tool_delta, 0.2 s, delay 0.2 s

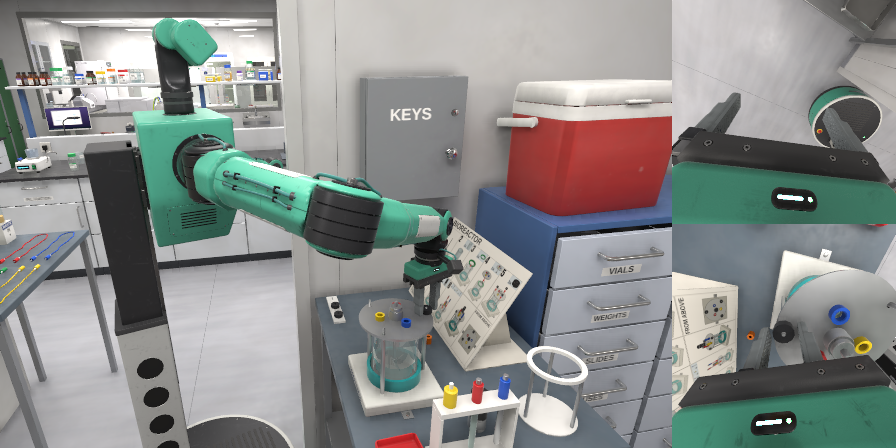R 202 527 855, 0 100 -1, -84 -1 -54, 35. L -284 605 1827, 0 100 0, 44 0 -90, 110. Base. Camera 736, -1 35 94, 100 2 0

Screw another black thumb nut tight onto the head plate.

R495500481500500495500 L500500500500500500500 B500500500
